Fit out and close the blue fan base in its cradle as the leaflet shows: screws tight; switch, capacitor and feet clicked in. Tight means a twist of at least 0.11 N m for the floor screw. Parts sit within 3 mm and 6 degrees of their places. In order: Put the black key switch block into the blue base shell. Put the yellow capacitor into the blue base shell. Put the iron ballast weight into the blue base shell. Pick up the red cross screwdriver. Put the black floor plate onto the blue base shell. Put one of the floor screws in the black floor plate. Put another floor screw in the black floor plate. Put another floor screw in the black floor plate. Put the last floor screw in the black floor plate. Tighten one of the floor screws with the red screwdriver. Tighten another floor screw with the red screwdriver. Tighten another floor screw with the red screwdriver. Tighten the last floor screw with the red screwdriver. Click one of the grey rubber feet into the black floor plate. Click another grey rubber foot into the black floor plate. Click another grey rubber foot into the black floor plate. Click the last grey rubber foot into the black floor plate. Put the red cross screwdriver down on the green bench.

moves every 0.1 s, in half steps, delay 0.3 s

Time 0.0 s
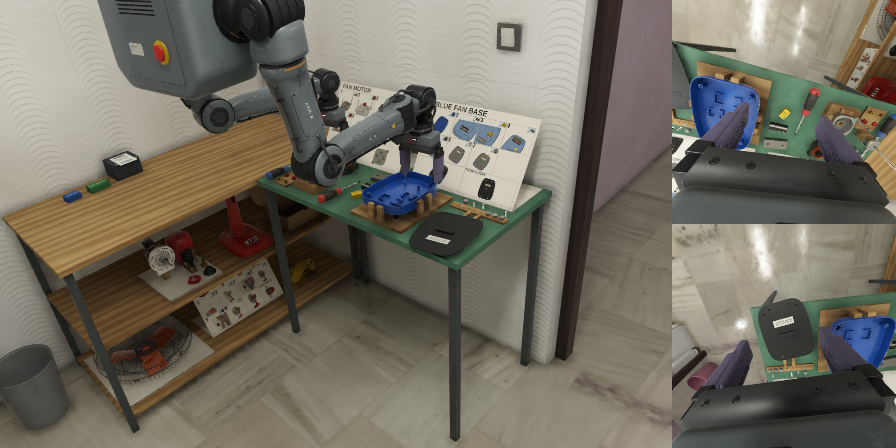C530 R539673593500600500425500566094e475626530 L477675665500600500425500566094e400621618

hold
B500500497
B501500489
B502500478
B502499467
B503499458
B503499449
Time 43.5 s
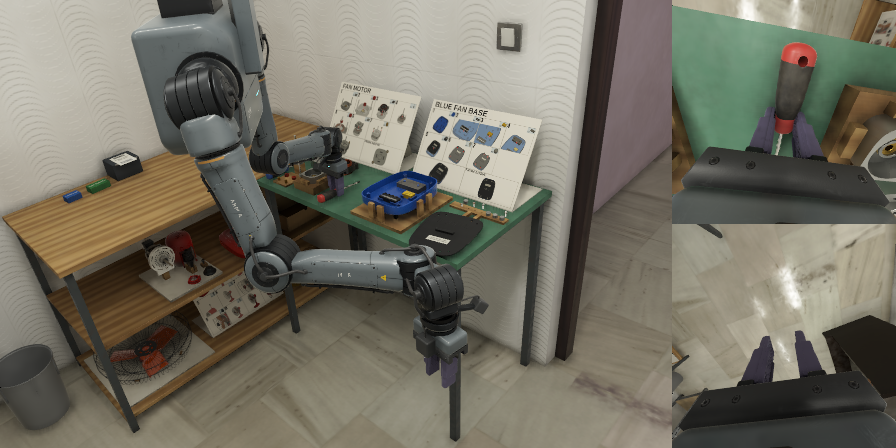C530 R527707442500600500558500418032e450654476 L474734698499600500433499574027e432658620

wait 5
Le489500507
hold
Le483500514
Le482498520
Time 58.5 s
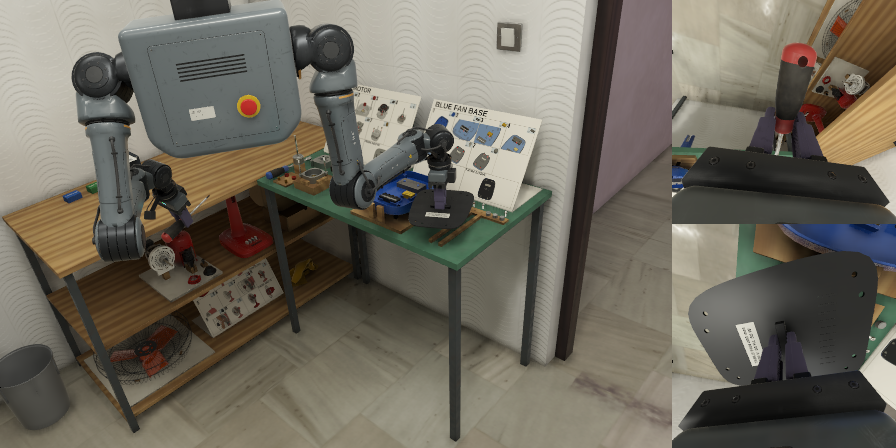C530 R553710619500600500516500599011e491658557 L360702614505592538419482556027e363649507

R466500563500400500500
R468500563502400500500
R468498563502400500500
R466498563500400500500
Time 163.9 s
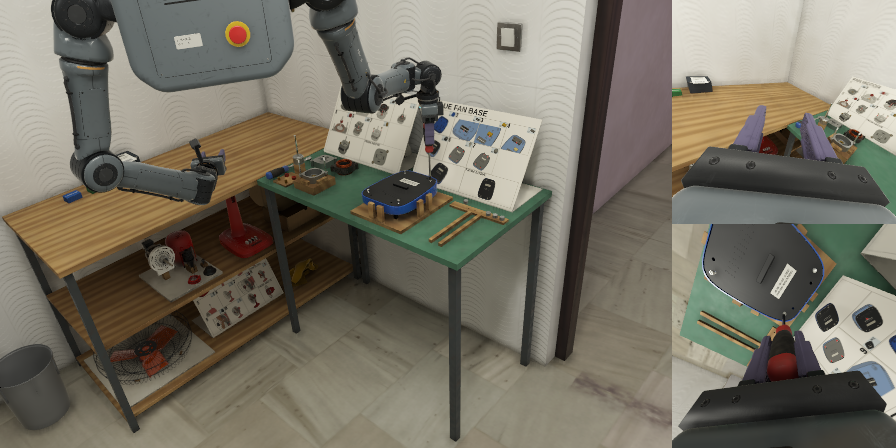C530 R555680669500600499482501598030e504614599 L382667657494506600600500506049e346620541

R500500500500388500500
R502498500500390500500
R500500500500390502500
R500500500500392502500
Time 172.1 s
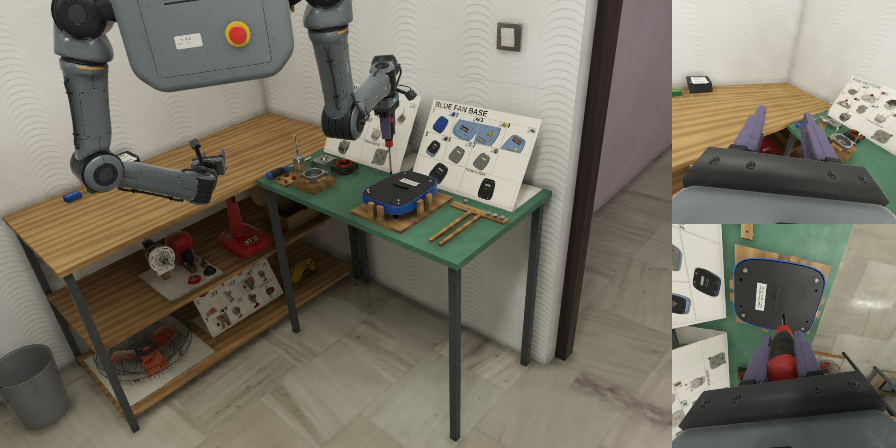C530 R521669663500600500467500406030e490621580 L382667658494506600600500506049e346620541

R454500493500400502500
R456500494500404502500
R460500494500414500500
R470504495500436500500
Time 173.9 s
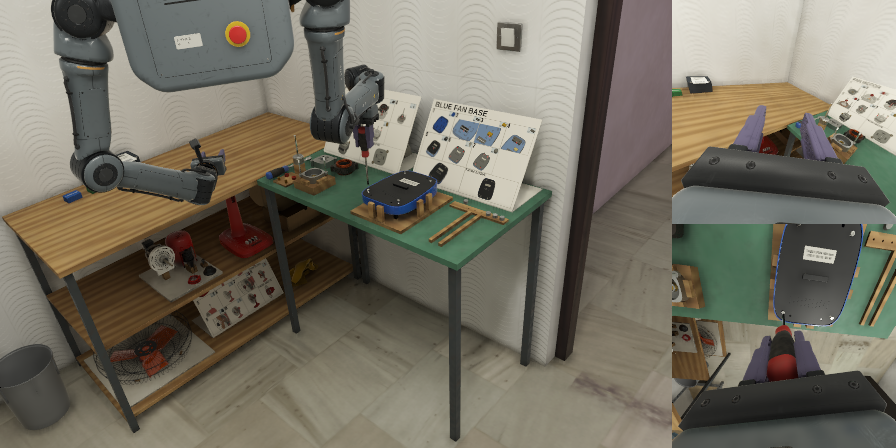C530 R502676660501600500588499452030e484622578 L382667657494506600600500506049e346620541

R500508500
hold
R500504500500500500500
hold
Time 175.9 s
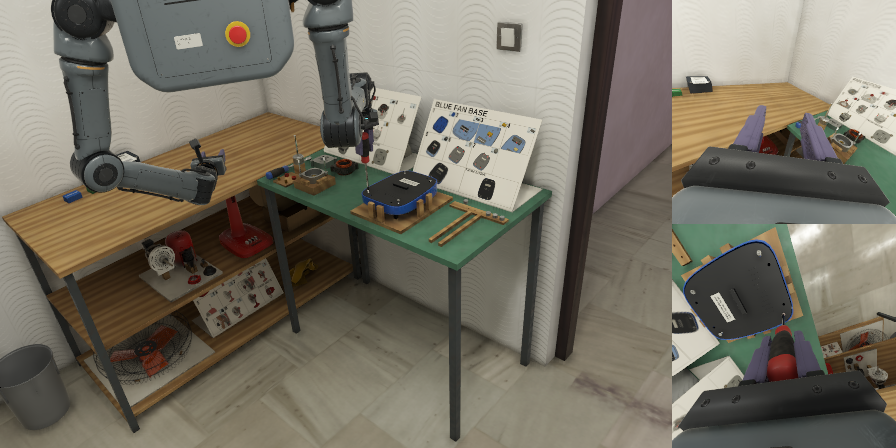C530 R502680660500600500407499464030e489623571 L382667658494506600600500506049e346620541

R502504500500614498500
R500504500500614498500e510498519
R502504498500614498500
R502504498500614498500
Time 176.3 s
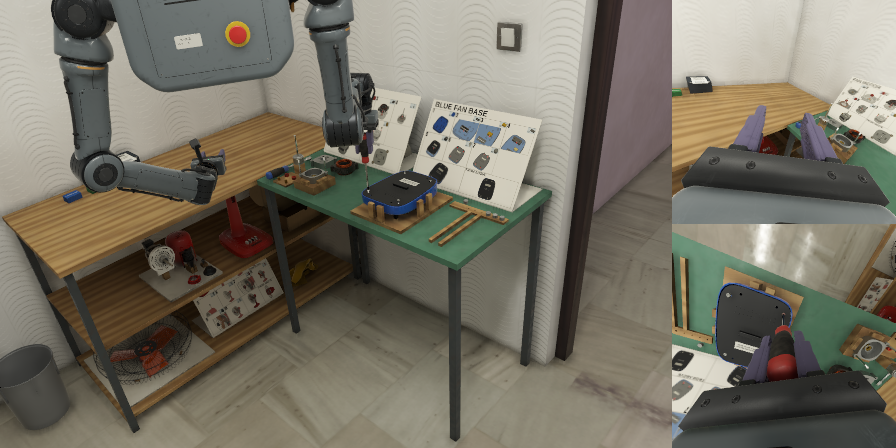C530 R502680660499600500412499547030e490622572 L382667658494506600600500506049e346620541

R502504498500614500500
R500504498500614500500
R500504498500614498500
R500504498498614500500e503498514
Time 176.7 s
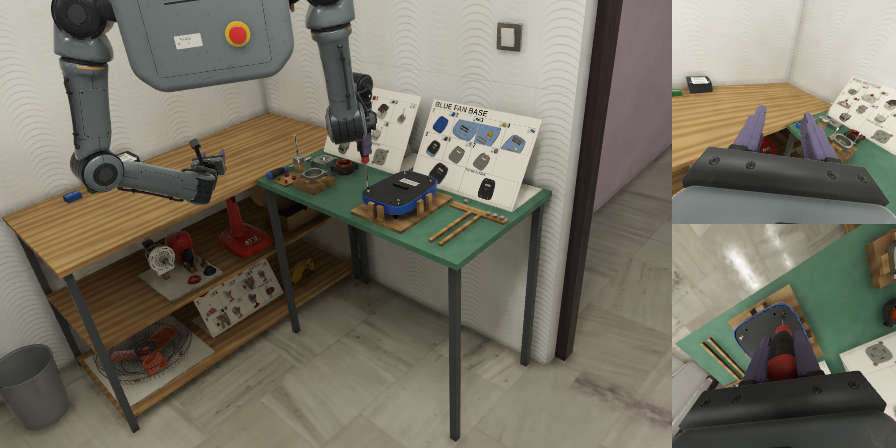C530 R502680660499600501477499597030e491622577 L382667658494506600600500506049e346620541

R500506498500614500500e498500504
R498504496500614500500e498500502
R500504498498614500500e500500502
R500504498498614500500e498500500
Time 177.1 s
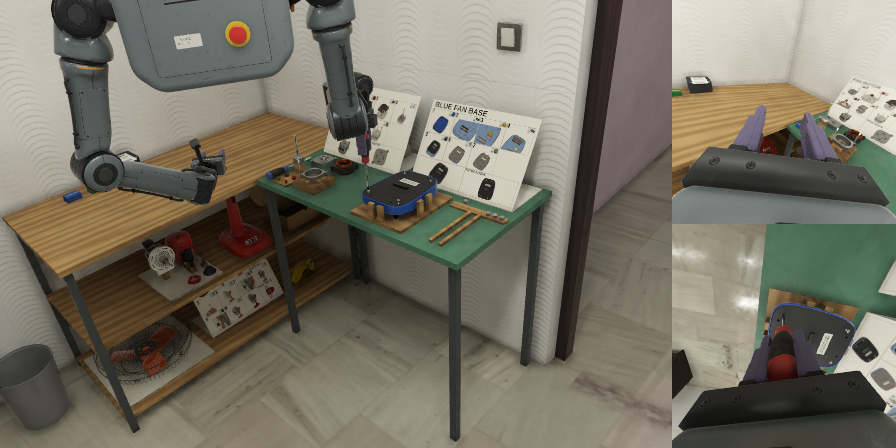C530 R502680660500600501559499581030e492621580 L382667658494506600600500506049e346621541

R498504498498614500500e500500500
R498504498500614500500e500500502
R498504498500610500500e497500506
R498504498500590500500
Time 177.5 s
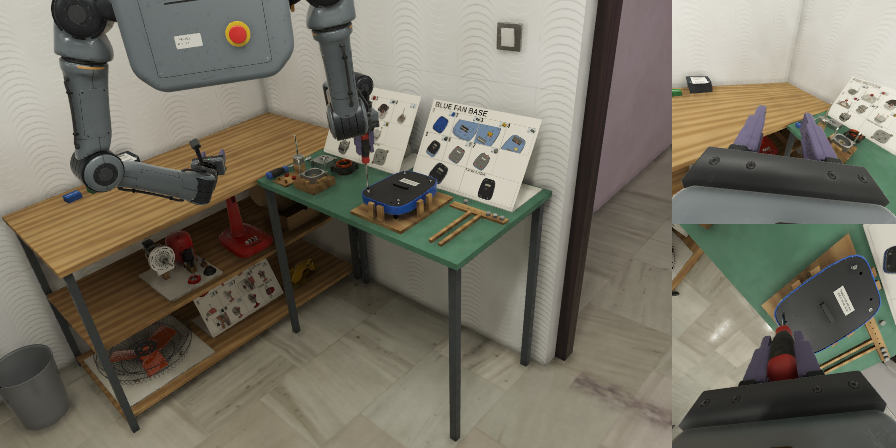C530 R502680660500600500600500508030e492621580 L382667658494506600600500506049e346620541

R498504498500566500500e496500502
R498504498500536502500
hold
hold
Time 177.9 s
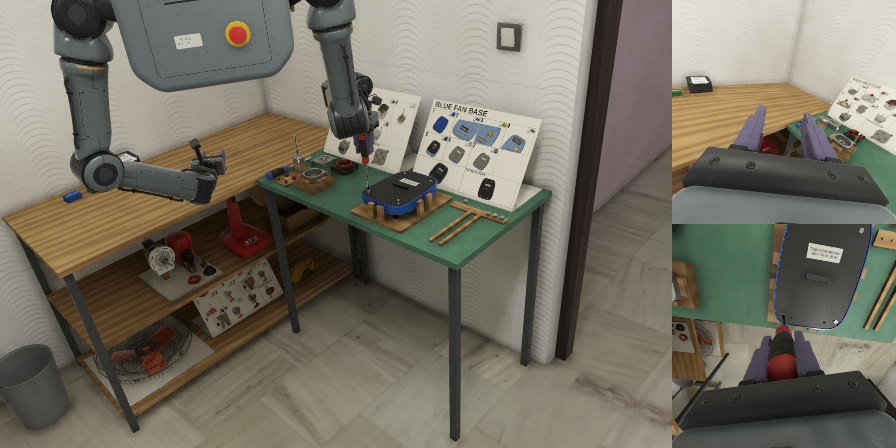C530 R502680660501600500583499445030e493621582 L382667658494506600600500506049e346620541

R498496500
R498490498500496500500
R498490500500478500500
R500496500500452500500
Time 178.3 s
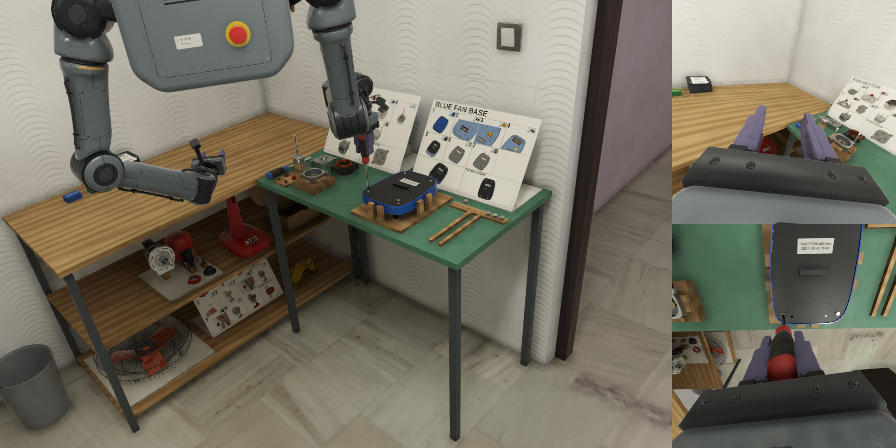C530 R502680660500600500580500440030e493621581 L382667658494506600600500506049e346621541

R498500500500424500500
R498500500500402500500
R500498500500392500500
R502498500500390500500
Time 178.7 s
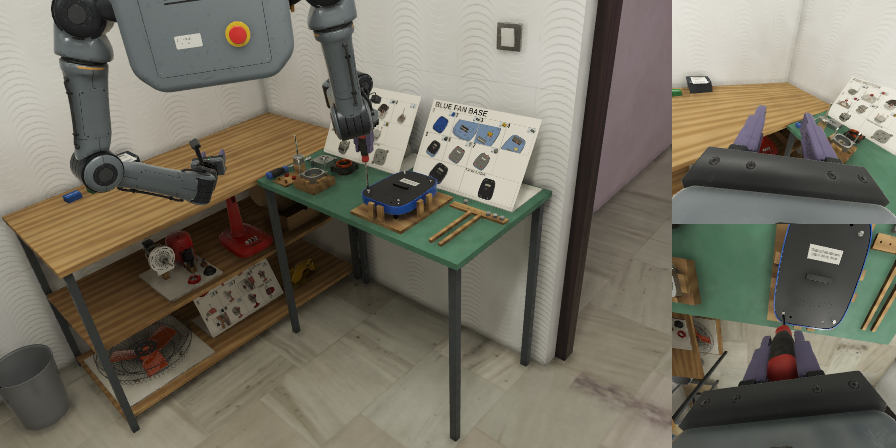C530 R502679660501600500596499472030e494621579 L382667658494506600600500506049e346621541

R500500500500390500500
R500500500500390502500
R500500502500392502500
R500500500500392500500
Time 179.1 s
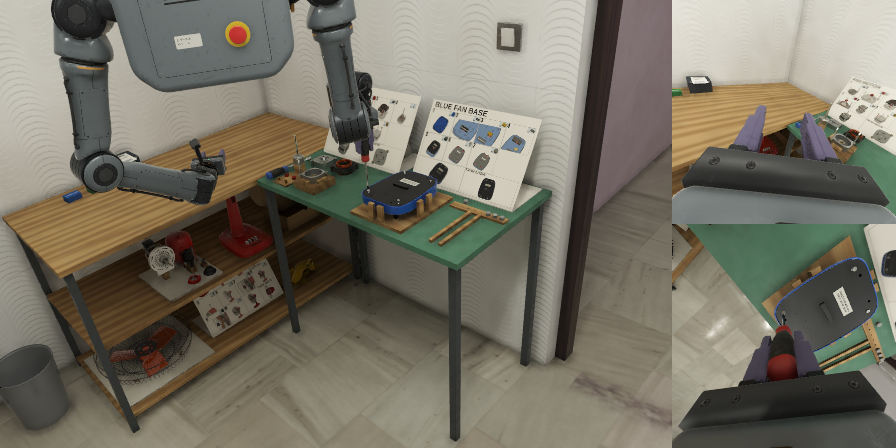C530 R502679660501600500585499552030e493622574 L382667658494506600600500506049e346620541

R500500500502390500500
R500498500500390500500
R500500500500392500500
R500500500500392500500
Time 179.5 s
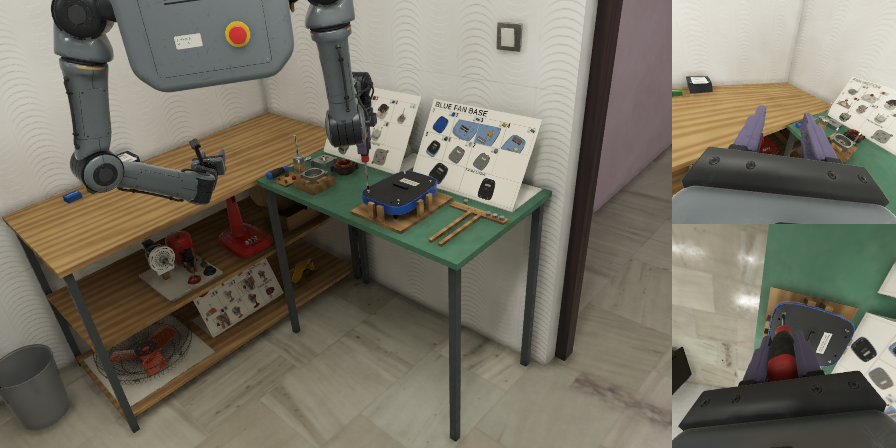C530 R502679660500600500519500598030e490623571 L382667657494506600600500506049e346621541

R500500500500390502500
R500498500500390500500
R500500500500390500500
R500500500500392500500
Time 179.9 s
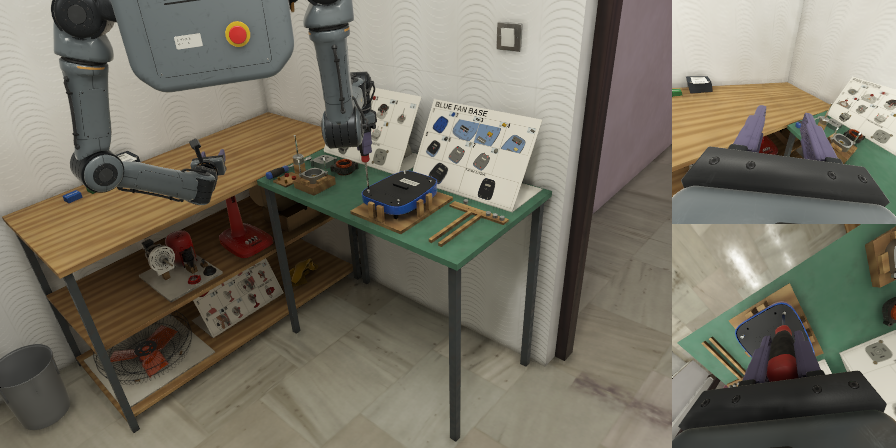C530 R502679660500600500439500580030e488623570 L382667657494506600600500506049e346621541

R500500502500392500500
R500498502500390500500
R500498500500390500500
R500500498498392500500e491496525
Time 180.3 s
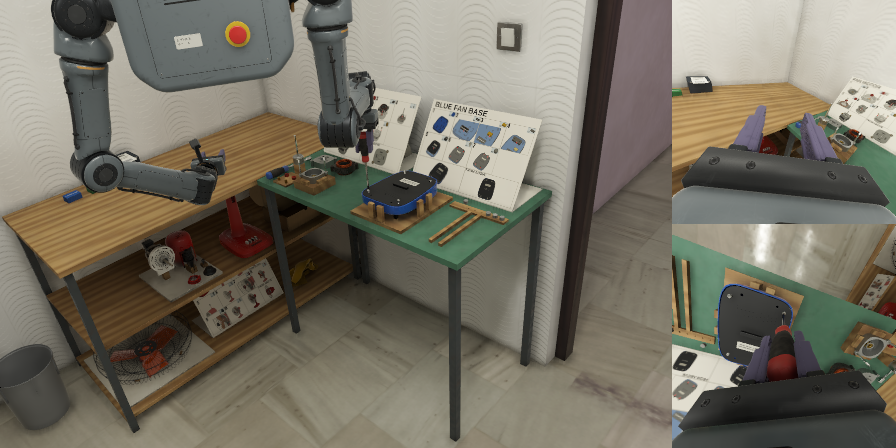C530 R502679660500600501400500508030e487623571 L382667657494506600600500506049e346621541

R500500500498392500500
R502498502500390500500
R500500500500390500500
R500500498500390500500
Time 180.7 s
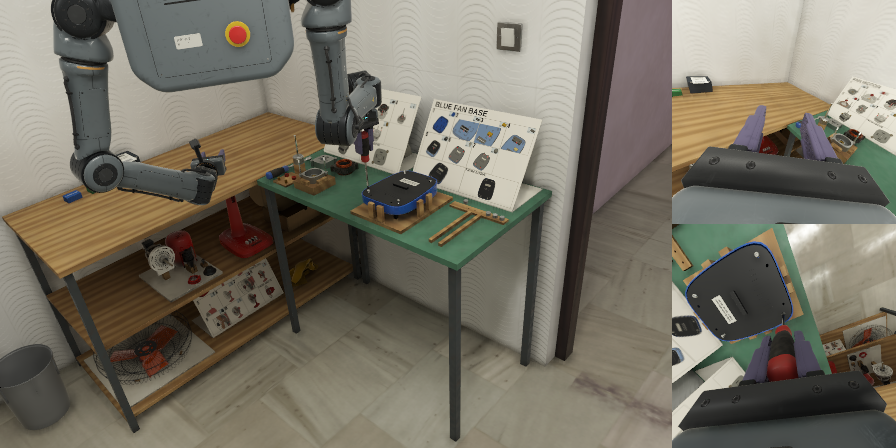C530 R502679660500600500427500432030e486622576 L382667658494506600600500506049e346620541

R500500500500390500500
R500500502498392500500e498496516
R502500502498392500500e499498506
R500500500500394500500e498500500
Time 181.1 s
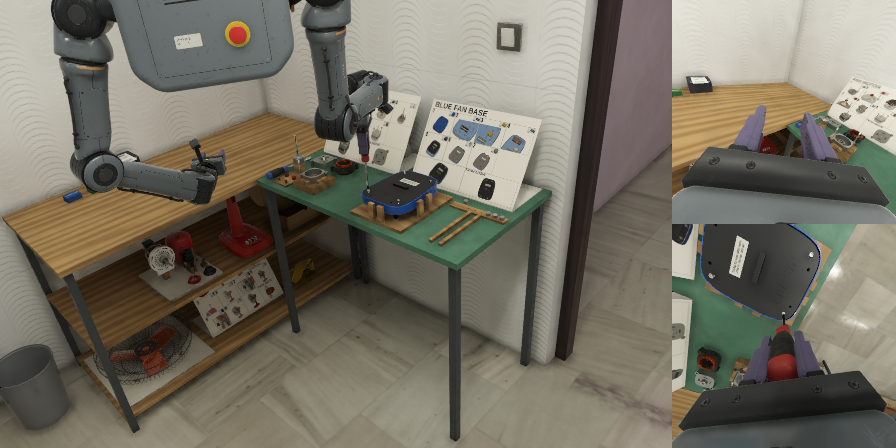C530 R502679660500600500502500400030e485621581 L382667658494506600600500506049e346620541

R500500498500412500500e500500498
R500500498500438500500
R500498500500468500500
R500498502500490500500
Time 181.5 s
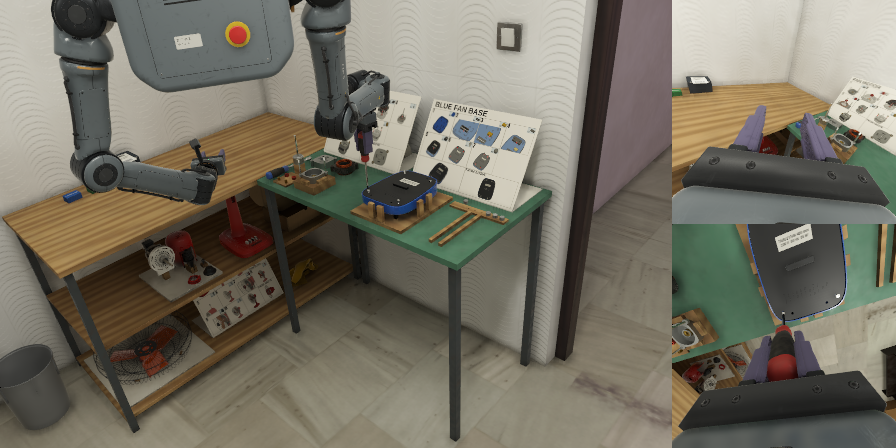C530 R502679660500600499571499429030e485621581 L382667657494506600600500506049e346621541

hold
R500500500
hold
hold
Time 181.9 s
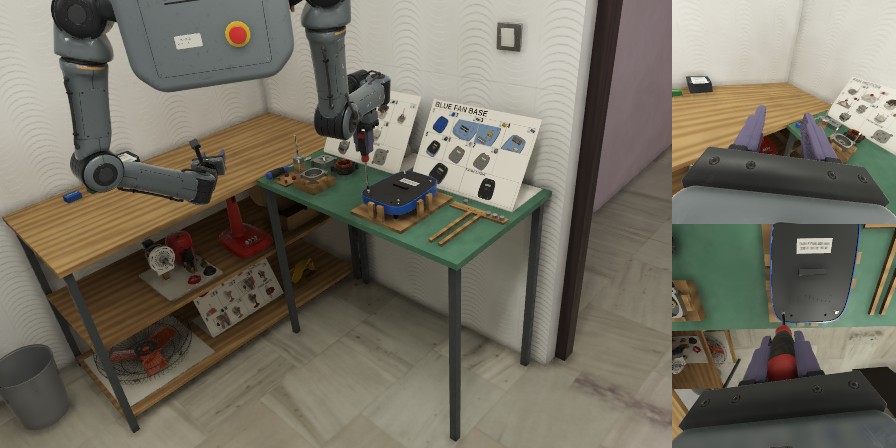C530 R502679660500600499580499440030e485621582 L382667657494506600600500506049e346620541

hold
R500500500
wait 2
R502500502
R504500502
R502506502
R500514502500502500500
R500512500500522500500
R500506500502548500500
